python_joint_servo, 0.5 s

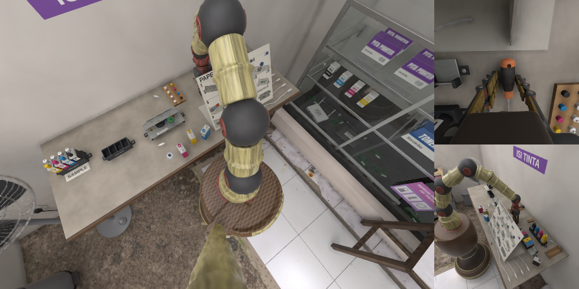R joints 31 22 31 84 -1 43 163, 543 -319 871, 0 0 -100, 21 98 0, 44. Torso joints 183. Base. Camera 9 127 1653, 27 -28 -92, -73 -69 -1
arm.servo_j([0.534, 0.380, 0.536, 1.475, -0.023, 0.747, 2.837])
arm.gripper.move(0.044)
torso.move(0.183)
base.move(0.000, 0.000, 0.000)

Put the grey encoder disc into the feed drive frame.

arm.servo_j([0.531, 0.281, 0.461, 1.481, -0.015, 0.915, 2.828])
arm.gripper.move(0.030)
